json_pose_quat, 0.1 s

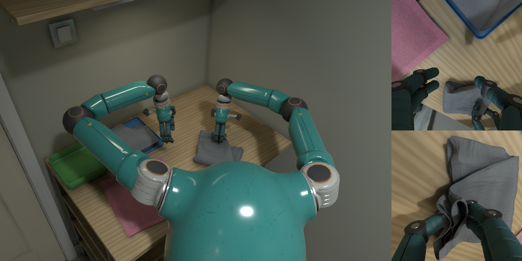R 529 1 841, -29 4 -96, -94 15 29, 0, tips 0 -10 145, 12 4 147, -12 5 147. L 467 206 922, -3 -20 -98, 99 -14 0, 56, tips 0 37 145, 12 -36 147, -12 -36 147. Base. Camera -494 146 1820, 74 -3 -67, 0 -100 4
{"right": {"position": [0.529, 0.001, 0.841], "rotation": [0.098, 0.641, -0.753, -0.112], "gripper": 0.000, "thumb": [0.000, -0.010, 0.145], "index": [0.012, 0.004, 0.147], "middle": [-0.012, 0.005, 0.147]}, "left": {"position": [0.467, 0.206, 0.922], "rotation": [0.065, 0.751, 0.652, -0.078], "gripper": 0.056, "thumb": [0.000, 0.037, 0.145], "index": [0.012, -0.036, 0.147], "middle": [-0.012, -0.036, 0.147]}, "base": [0.000, 0.000, 0.000]}

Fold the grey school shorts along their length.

{"right": {"position": [0.531, 0.001, 0.833], "thumb": [0.000, 0.016, 0.131], "index": [0.012, -0.016, 0.136], "middle": [-0.012, -0.016, 0.136]}, "left": {"index": [0.012, -0.036, 0.146], "middle": [-0.012, -0.037, 0.147]}}
